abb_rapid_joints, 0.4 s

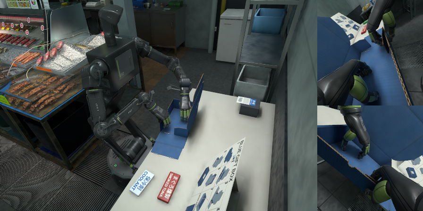R joints 22 30 -50 126 11 -88 47, 387 -83 39, -1 0 -100, 98 20 -1, 12, tips 14 34 123, 21 61 124, 4 62 124, -12 60 122, -28 63 109. L joints 46 34 -64 96 64 -55 -11, 457 54 18, -3 -3 -100, -46 89 -1, 57, tips 15 -11 124, 21 -83 125, 3 -83 125, -13 -84 121, -27 -86 109. Torso joints 439. Base. Camera 849 -871 870, -42 68 -60, 88 48 -7
T_ROB_R: MoveAbsJ [22.0,29.6,-50.5,125.6,10.7,-87.9,47.4], vmax, fine, tool0;
T_ROB_R: g_MoveTo 12.4;
T_ROB_R: Set_thumb [14.0,34.1,122.7];
T_ROB_R: Set_index [20.9,60.8,124.0];
T_ROB_R: Set_middle [4.1,62.0,123.9];
T_ROB_R: Set_ring [-12.4,60.3,121.9];
T_ROB_R: Set_little [-27.7,62.7,109.4];
T_ROB_L: MoveAbsJ [46.2,34.5,-64.4,96.3,64.5,-54.5,-11.4], vmax, fine, tool0;
T_ROB_L: g_MoveTo 57.1;
T_ROB_L: Set_thumb [14.9,-11.3,124.5];
T_ROB_L: Set_index [21.4,-83.4,125.5];
T_ROB_L: Set_middle [3.5,-83.4,125.3];
T_ROB_L: Set_ring [-12.6,-83.5,121.4];
T_ROB_L: Set_little [-27.2,-86.0,108.9];
Set_torso [438.5];
Set_base [0.0,0.0,0.0];

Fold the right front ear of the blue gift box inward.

T_ROB_R: MoveAbsJ [22.1,29.5,-50.4,125.4,10.7,-87.7,47.4], vmax, fine, tool0;
T_ROB_R: g_MoveTo 0.0;
T_ROB_R: Set_thumb [17.3,44.3,119.9];
T_ROB_R: Set_index [20.9,56.2,123.0];
T_ROB_R: Set_middle [4.1,59.5,123.8];
T_ROB_R: Set_ring [-12.4,57.3,121.9];
T_ROB_R: Set_little [-27.7,59.7,109.4];
T_ROB_L: MoveAbsJ [45.6,33.9,-65.1,94.3,65.0,-54.2,-12.7], vmax, fine, tool0;
T_ROB_L: g_MoveTo 60.3;
T_ROB_L: Set_thumb [13.0,-14.4,123.5];
T_ROB_L: Set_index [21.2,-83.7,125.5];
T_ROB_L: Set_middle [3.1,-95.2,128.2];
T_ROB_L: Set_ring [-12.6,-82.9,121.6];
T_ROB_L: Set_little [-27.1,-85.4,109.6];
